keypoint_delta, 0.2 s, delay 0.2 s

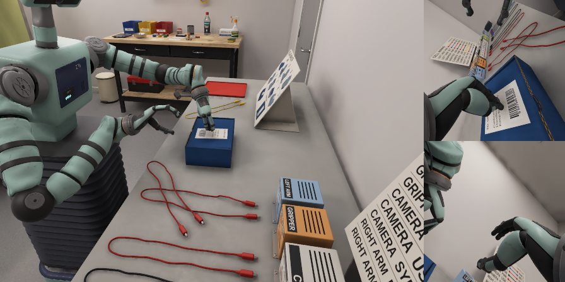R -112 354 713, 93 34 -13, 34 -94 -5, 53, tips 13 7 104, 18 71 105, 3 72 105. L -8 441 843, 22 97 0, -31 8 95, 0, tips 9 -42 101, 17 -32 101, 2 -45 105. Base. Camera 532, 0 50 86, 100 -1 0

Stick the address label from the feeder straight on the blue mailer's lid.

R500500500499505500502497500t500500500i500500500m500500500 L493518501498500500498500500t503503503i502493502m501502500
